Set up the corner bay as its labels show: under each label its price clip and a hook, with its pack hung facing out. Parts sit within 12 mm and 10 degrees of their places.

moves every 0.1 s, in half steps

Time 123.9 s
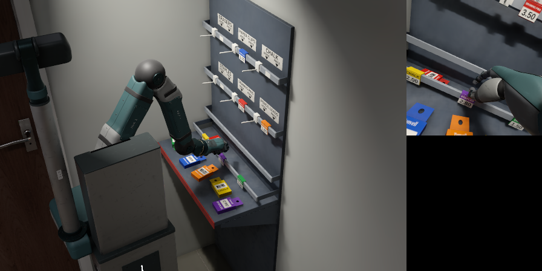C535 R505803655514589543591471531000t522558616i521593625m506543574e451682603

Rt499499501i500494501
Rt499495502
hold
Rt499495502
Rt498495501
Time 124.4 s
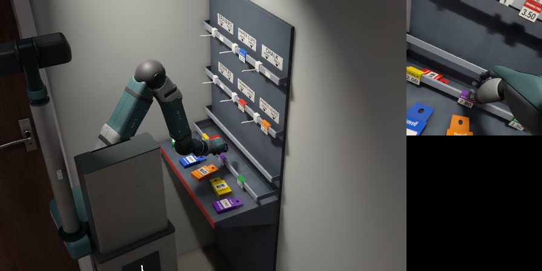C535 R505803655514589543591471531000t521553618i521587626m506543574e451682603

Rt498495501i500500499
Rt498496501
Rt499496503i501499500
Ri500498500
Rt499497503
Rt500497502
hold
Rt500499501
R501502501
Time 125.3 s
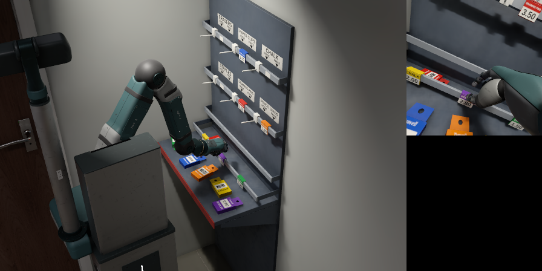C535 R505803655514589543591471531006t519544623i521585626m506543574e451682603

R504516504
R507532505
R505538503
R501534501
R500520500
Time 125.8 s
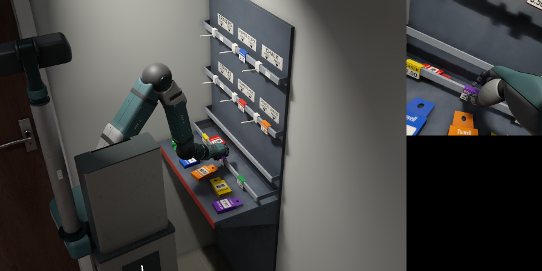C535 R506810656514589542591471531006t519543623i521585626m506543574e456688607

hold
hold
hold
Rt502511495i501493500
hold
Rt501509496i500493500
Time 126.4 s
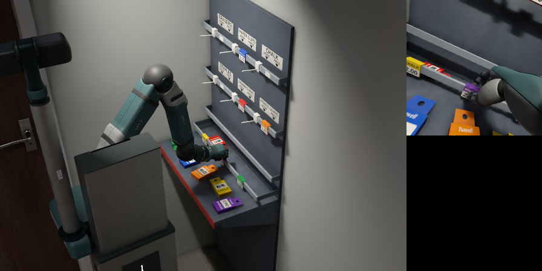C535 R507811656514589543591471531000t520551620i522580626m506543574e457688608

Rt501507496i500494500
Rt501508496i499494500
Rt501509494
Rt501511493
Rt502512492i500494499
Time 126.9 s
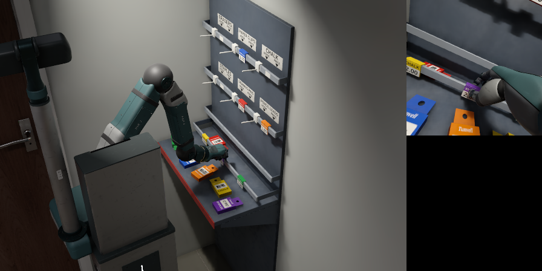C535 R506811656514589542591471531000t520555618i521579626m506543574e457688608

hold
hold
R501478501
R501456501
R497440500
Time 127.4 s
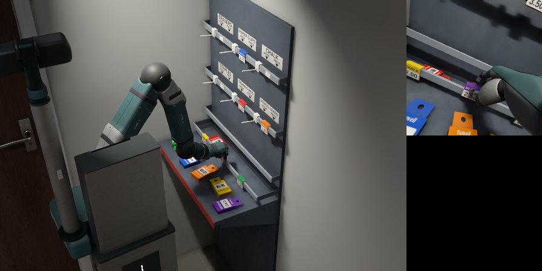C535 R506807656514589543591471531000t521557616i521581626m506543574e454685605

R492432497
R488416495500498497500
R483402493
R481396490500498497500
R482394492
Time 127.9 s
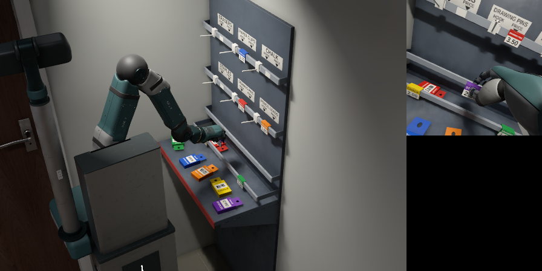C535 R503784654515589543590469532000t521558616i521581626m506543574e437671592

R482396492501498499500
R482396492
R483396493501498499500
R486394496502498496500
R500396503
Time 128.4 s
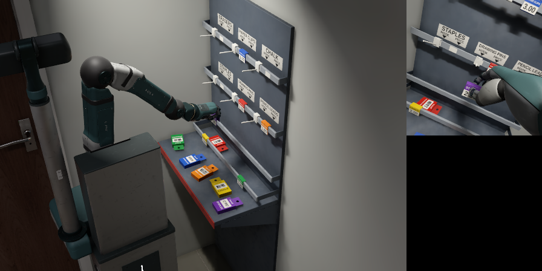C535 R499757652517588544588467533000t521558616i521581626m506543574e414665573

R516398512503500497500
R534406523504502496500
R542416529505502493500
R541436528503500495500
R533454522504502496500
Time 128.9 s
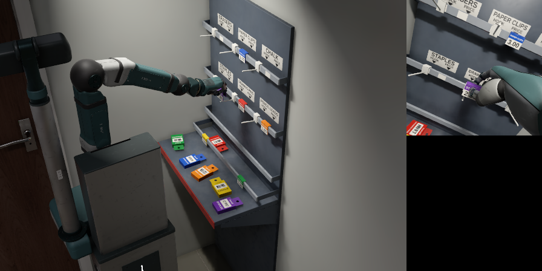C535 R507734658520586547587463531000t521558616i521581626m506543574e410665570

R521474511
R508492503501500499500
hold
hold
R500500500 B501500500
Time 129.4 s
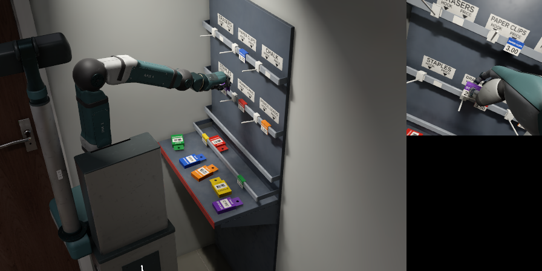C535 R509730659521585548587461530000t521558616i521581626m506543574e411665571

B509500500
B525500500
B541500500
B550500500
B550500500
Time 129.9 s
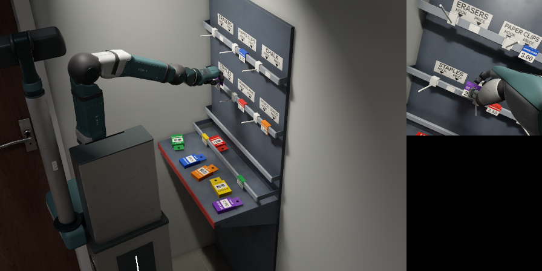C535 R502730672521585548587461530000t521558616i521581626m506543574e404665584

B543500500
R500500497500500500500 B529500500
B513500500
hold
hold
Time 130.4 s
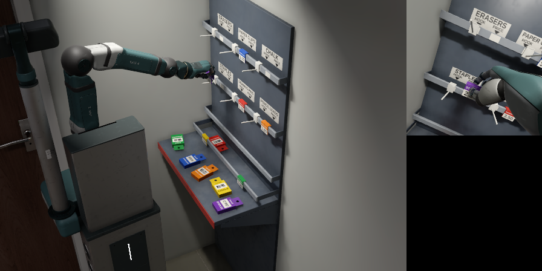C535 R495730683521585548587461530000t521558616i521581626m506543574e397665595

hold
hold
hold
R503502500
R518510511
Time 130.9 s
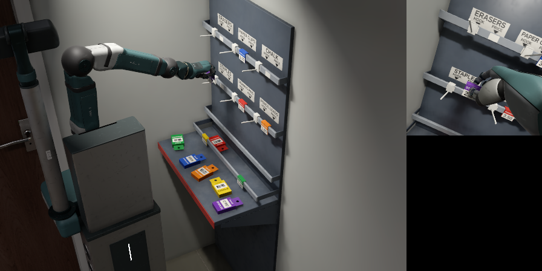C535 R496731683521585548587461530000t521558616i521581626m506543574e398665595

R534520520500502500500
R543524524
R537522520
R522512513
hold
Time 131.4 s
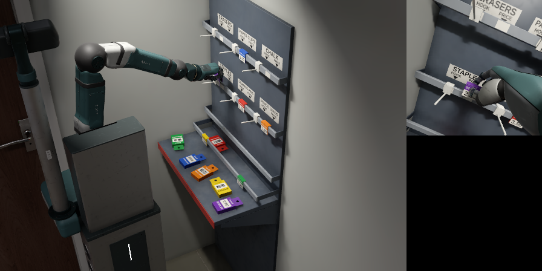C535 R504736688522585547587462530000t521558616i521581626m506543574e406666602

hold
hold
hold
R508508503502500493500
R515516505502498487500
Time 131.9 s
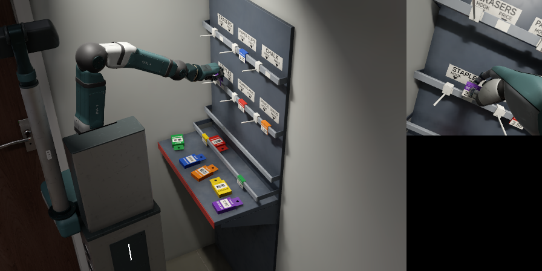C535 R505736688523585548587460530000t521558616i521581626m506543574e407666602

R518518508
R515512508500500497500
R511506506
R508504503
R504510502
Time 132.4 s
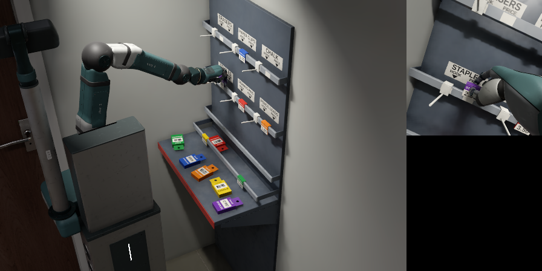C535 R508739690526584548585456530000t521558616i521581626m506543574e411667605

R501518499
R500526500t502508495
R500526500t502506496
R500524500
R500518500t502504498
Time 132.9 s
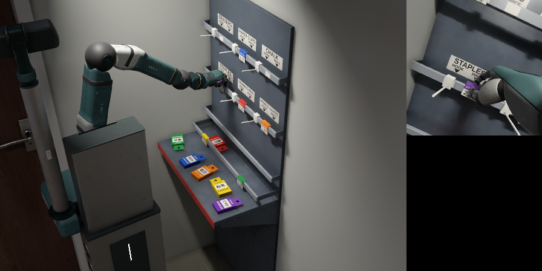C535 R508745690526583548585456530000t523557616i521581626m506543574e413667607

R499510499t501503498
Rt501503499
hold
hold
Rt499500500i500507500
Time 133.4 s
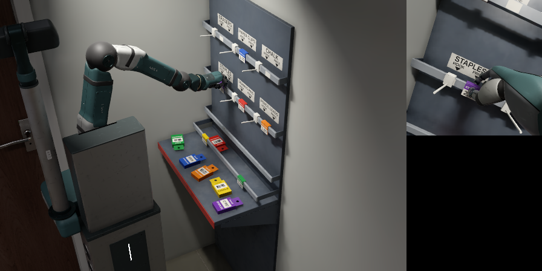C535 R508746690526583548585456530000t523557617i522581626m506543574e413667607

hold
Ri499507500
Rt499500500i500507500
Ri500505500
Ri500502500
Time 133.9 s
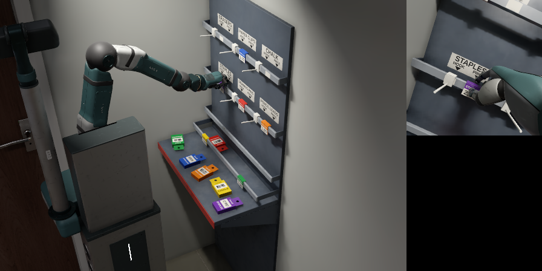C535 R508746690526583548585456530000t522557617i521593626m506543574e413667607

hold
Ri500499500
hold
hold
R497498500t501500500
R495496497
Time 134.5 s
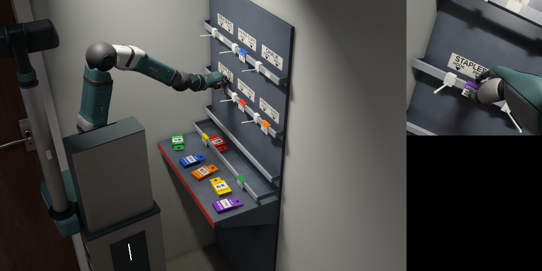C535 R508746690526583548585456530000t522557617i521592626m506543574e413667607

R495486497
R495476497t499501500
R488470492500500503500
R474474483501502507500t500500499
R454496469502504514500
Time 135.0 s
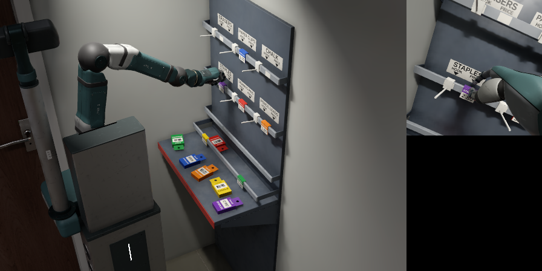C535 R503740687524584549586459529000t522557616i521592626m506543574e408666603

R441526464500504518500
R453562483502502514500
R473592506502500509500
R486606518503498506500
R486606518503498506500t501500501
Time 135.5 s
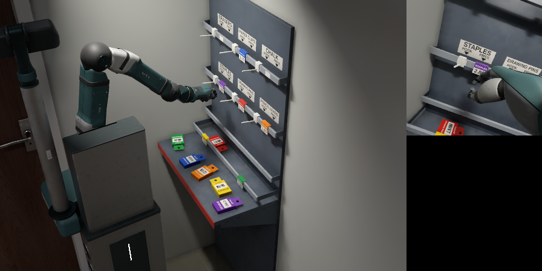C535 R494760685516585550590467527000t523557616i521592626m506543574e410666605

R485604516503498506500
R486604518503498506500t501500500
R486604518503498506500
R485602516504500504500
R485602516504500504500
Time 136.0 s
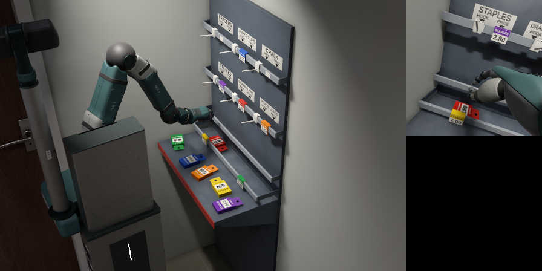C535 R490787690511584553592471527000t524557616i521592626m506543574e426674621

R486598518504498504500
R489584515
R492560510501500504500
R496532504
hold
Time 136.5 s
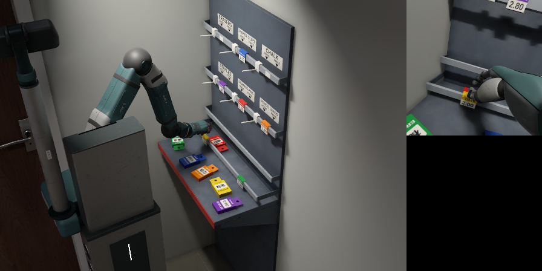C535 R488804693508584554592473527000t524557616i521592626m506543574e437685633

hold
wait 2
Rt499499500i500496500
Rt498496502
Ri500496500
Rt498496502i500497500
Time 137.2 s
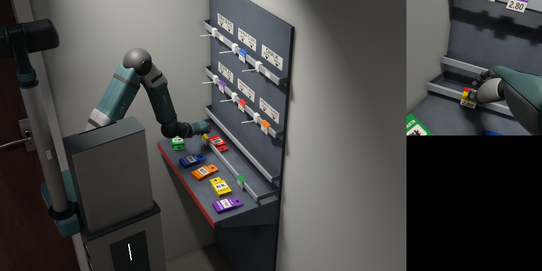C535 R488803693508584554592473527000t522554618i521588626m506543574e437686633

Rt498495502
Rt498495502
Rt498494503
Rt498495503
Rt499496503
Rt499497502
hold
